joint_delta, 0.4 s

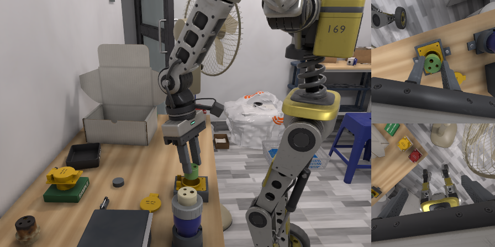R joints 126 21 -89 99 -54 97 -99, 340 -30 434, 0 0 -100, 0 -100 0, 110. L joints -3 116 -54 111 104 -41 -3, 172 521 87, -21 1 -98, 5 100 0, 34. Torso joints 473. Base. Camera -103 1046 449, 45 -80 -39, -87 -48 0

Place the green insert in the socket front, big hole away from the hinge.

L496496499499493505505495 B500500500
